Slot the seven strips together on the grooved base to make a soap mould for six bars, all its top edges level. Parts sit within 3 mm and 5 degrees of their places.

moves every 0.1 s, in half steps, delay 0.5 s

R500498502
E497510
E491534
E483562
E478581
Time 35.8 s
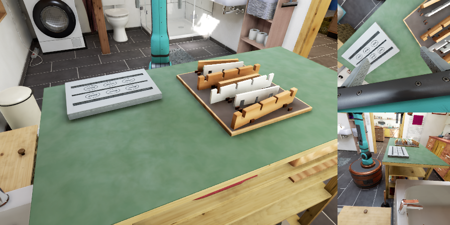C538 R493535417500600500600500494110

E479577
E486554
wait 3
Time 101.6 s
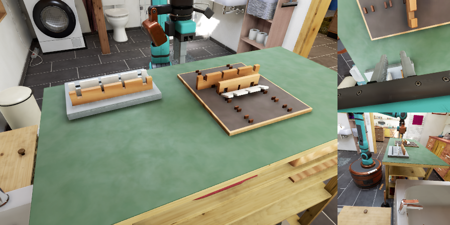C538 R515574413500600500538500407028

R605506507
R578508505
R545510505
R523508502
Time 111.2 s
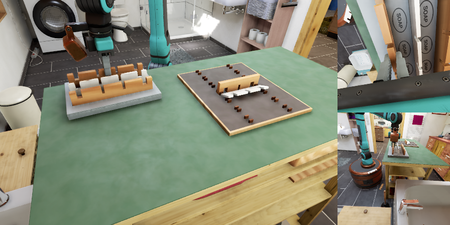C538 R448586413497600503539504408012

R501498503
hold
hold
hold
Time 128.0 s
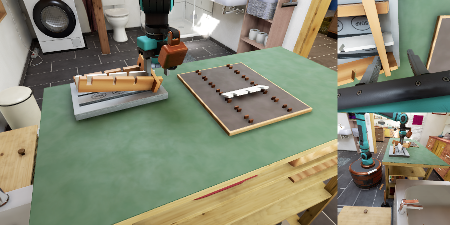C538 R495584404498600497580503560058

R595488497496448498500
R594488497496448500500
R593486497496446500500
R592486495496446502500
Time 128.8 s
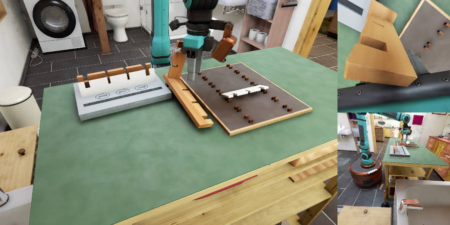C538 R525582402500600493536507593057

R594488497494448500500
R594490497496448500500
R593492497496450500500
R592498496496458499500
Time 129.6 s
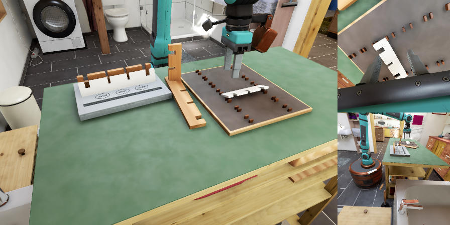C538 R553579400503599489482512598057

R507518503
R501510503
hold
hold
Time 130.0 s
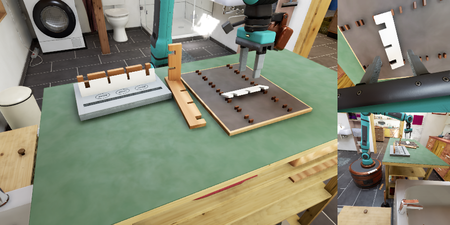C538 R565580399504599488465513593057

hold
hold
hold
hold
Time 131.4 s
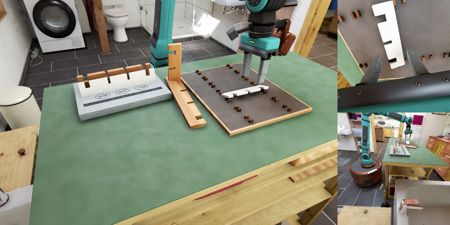C538 R567584399505599488464513592057

R499510502
hold
hold
hold
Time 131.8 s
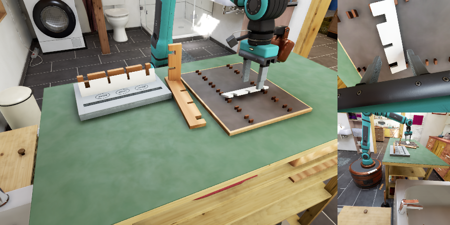C538 R568590398505599488464513592057

hold
R497500501
R497504501
R497508501
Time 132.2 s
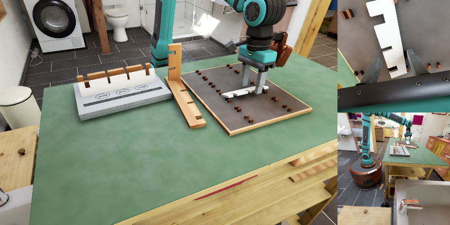C538 R568592398505599488464513592057

R499510502
R499508502
R500508500
R498506499
R499496502
hold
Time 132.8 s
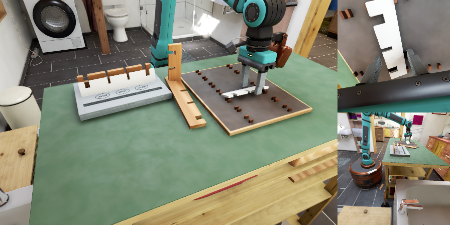C538 R568593398505599488464513592057

hold
hold
hold
hold
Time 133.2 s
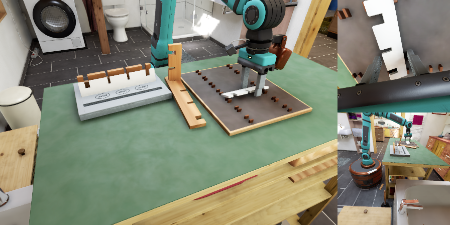C538 R568594398505599488464513592057

hold
R497496501
R497496501500500500460
R497496501500500500460
R497496501500500500460
R499496502500500500490
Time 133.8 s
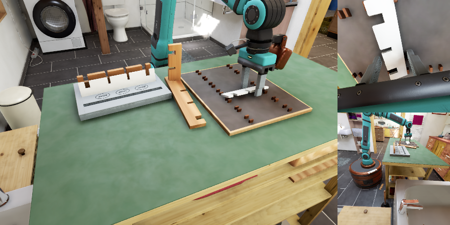C538 R568594398505599488464513592057

R499496502500500500490
R499496502500500500490
hold
hold
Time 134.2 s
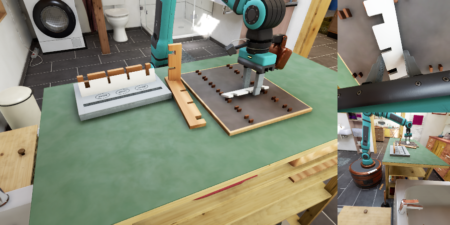C538 R568594398505599488464513592041

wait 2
R497484503
R497470503
R489444502
R477424504
R449414504500502500500
R420414507500506500500
R405430508503516499500
R400448509506528496500
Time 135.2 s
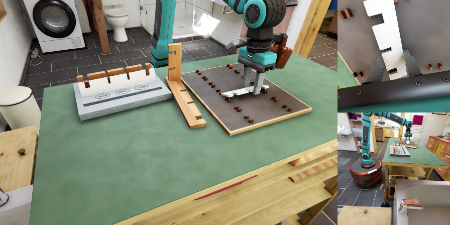C538 R568592398505599488464512592041

R405466510510538495500
R409478509512546495500
R411482510514550495500
R413488509515550497500
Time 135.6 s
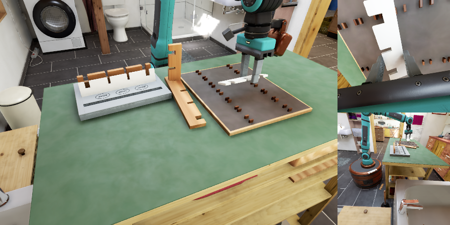C538 R560580398505599488465513593041

R414490509515550496500
R415492509514552495500
R414494510514552494500
R416496510514552495500
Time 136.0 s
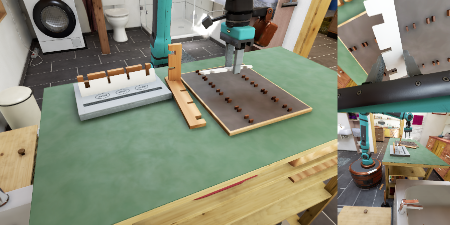C538 R546575399506600492484509598041

R417496510513550494500
R416496510513550495500
R415496509513552494500
R416496509513552495500
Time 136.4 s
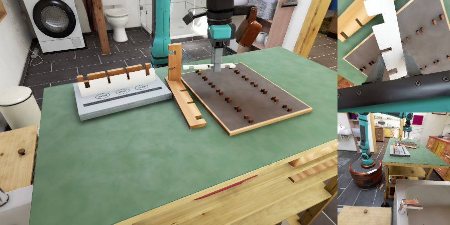C538 R533574400507600498511501599041

R414498509514552496500
R416498508513550495500
R416498509514550496500
R415498508514550495500
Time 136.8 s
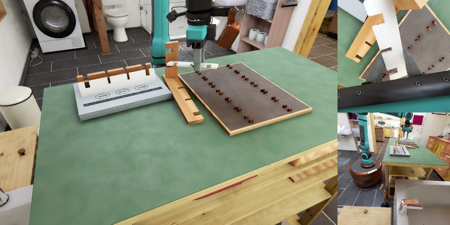C538 R521574401511599503536493593041

R417500508513552494500
R416500507514552495500
R415502508513550495500
R417502507514548496500
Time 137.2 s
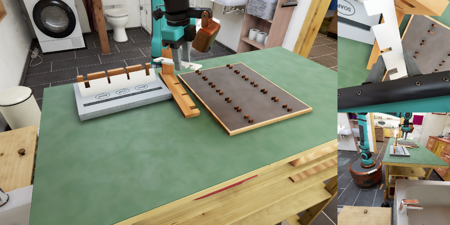C538 R508574402515599507560486579041

R417504507510540497500
R420508508508530498500
R438516506505518498500
R460524505
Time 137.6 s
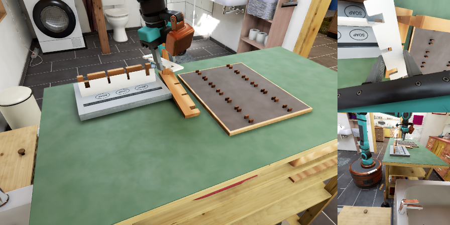C538 R496574403520598509578478559041

R480526504
R492522503
hold
hold
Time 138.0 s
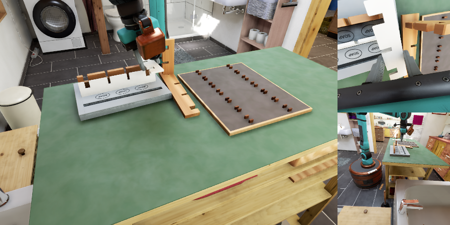C538 R483575404524597510588474540041

hold
hold
hold
hold
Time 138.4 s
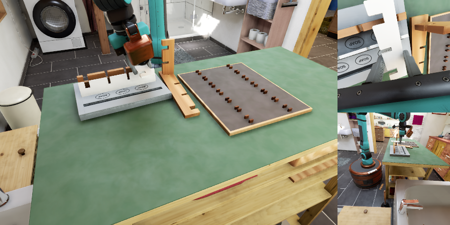C538 R480579404525596511589473538041

R502498501
R504500502
hold
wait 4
R507498503
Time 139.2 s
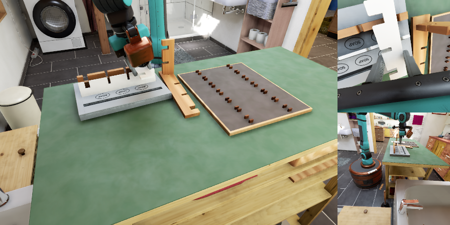C538 R480579404524596511589473538041

R512498503
R516498503
R517500501
R517500501
R516500503
R516500503500498500500
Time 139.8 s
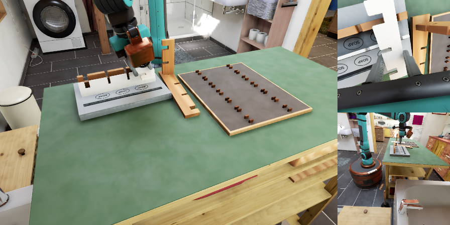C538 R480580404524596511589473538041

R516498503
R517498501
R517500501
R517500501
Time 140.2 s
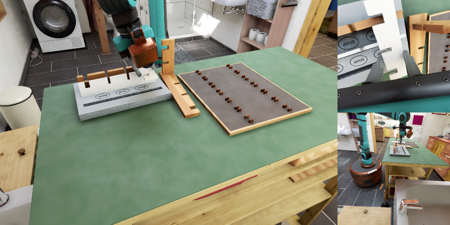C538 R483580404524596511589473538041

R516500503
R512502503
R507504503
R504508502
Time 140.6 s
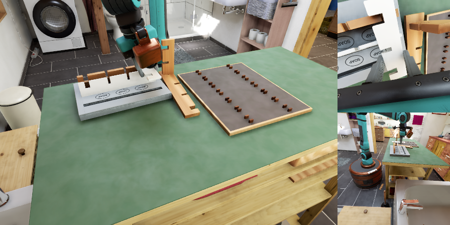C538 R485580404524596511588473539041

R502508501
R500506500
R499504502
R499502502
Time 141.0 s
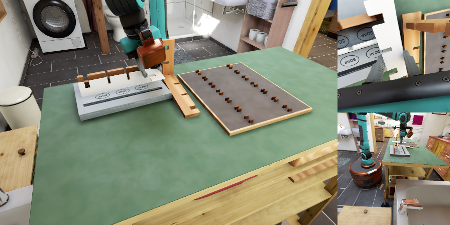C538 R487581405524596511588473539041

hold
hold
R501498503498500499511
hold
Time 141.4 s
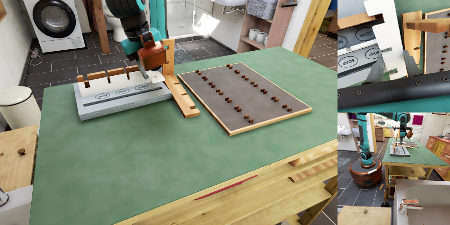C538 R488582404524596511588473539041

hold
R499496502
R499490502
R499480502
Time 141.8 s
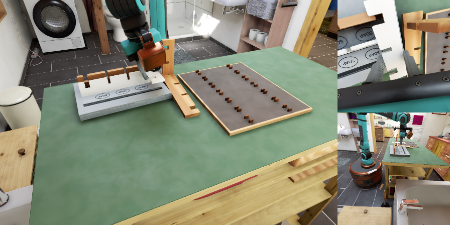C538 R488583404524596511588473539052

R501464503
R501452503
R502450501
R499456502
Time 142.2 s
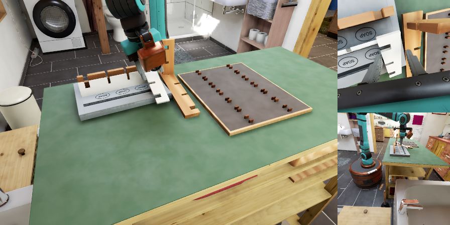C538 R488582404525596510588473539052

R499468502
R499476502
hold
hold
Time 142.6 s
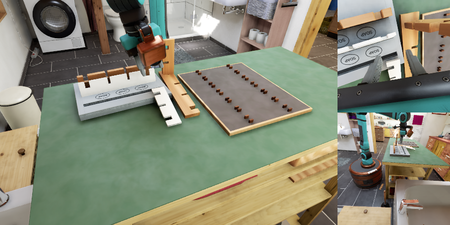C538 R488577404525596510588473539052

hold
hold
R503486499499500502480
R503472497
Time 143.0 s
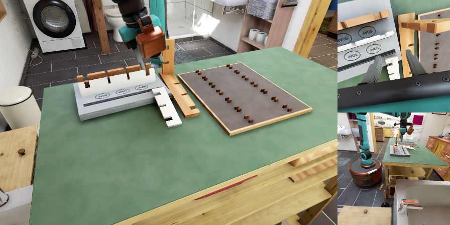C538 R488573404525596510588473539052

R506448492
R510428487497502503500
R519410482491508505500
R529400480485514509500
R538404484479520513500
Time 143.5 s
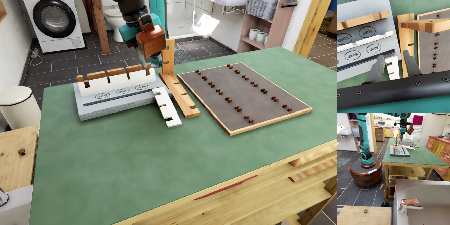C538 R488571404524597510588474539032

R543418490474524515500
R542438501470528516500
R541456517468530518500
R537470529467532519500
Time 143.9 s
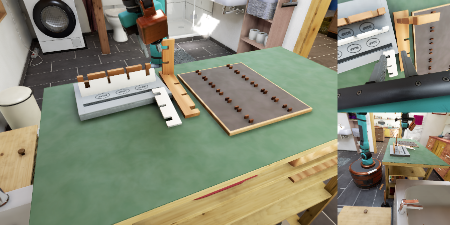C538 R490560402522597506590477537032

R534480534465532519500
R532484537465530518500
R531484539466530520500
R532484539467530519500
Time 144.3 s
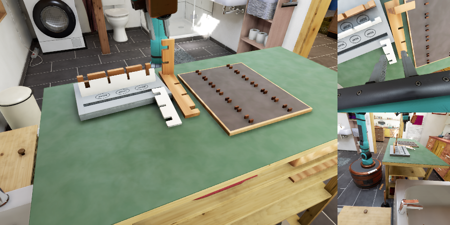C538 R495550400515599493595488529032

R531484542467532520500
R531484540467532520500
R531484543467532519500
R531484541466530519500
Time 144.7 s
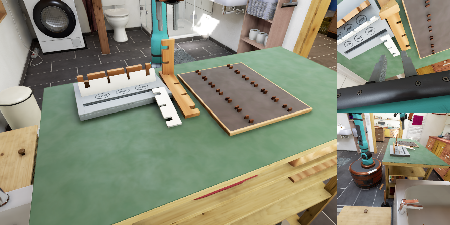C538 R501547406501596472599503511032

R529484540467530518500
R526488537466530520500
R524494535467530520500
R521498530467530519500
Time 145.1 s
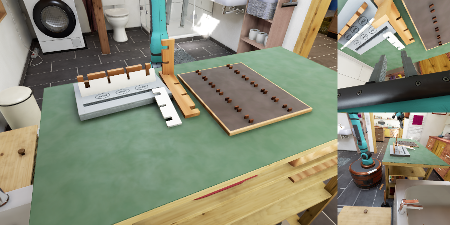C538 R506545412485589458599514493032

R519504526468530519500
R516506524466532519500
R517508523467532519500
R515508524467532519500
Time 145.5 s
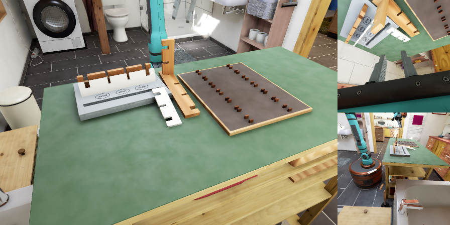C538 R510543417468579447594521475032

R516508523467530519500
R516510523468530521500
R515510523468530521500
R512512523468532521500
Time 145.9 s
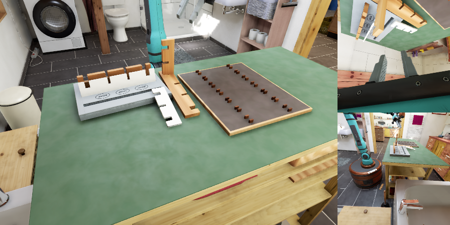C538 R513544421452565441586524456032

R508514519467532519500
R501520516466532519500
R496526510466532520500
R490532508466532520500
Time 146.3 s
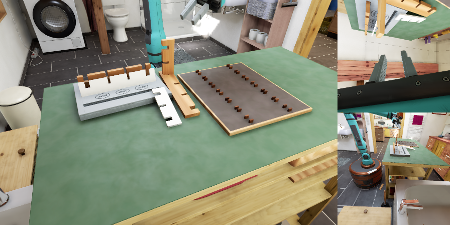C538 R515546424439551440577524441032

R488534506467532522500
R486536505467532521500
R485538504468530519500
R482538503470530519500
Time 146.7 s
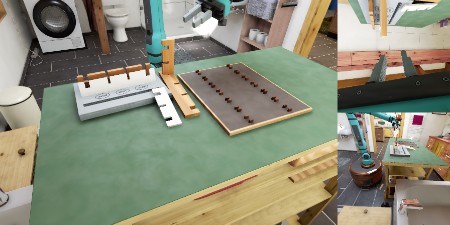C538 R516549426423532445562518424032

R478538502473526517500
R479534501478522514500
R483526499483516510500
R487516501
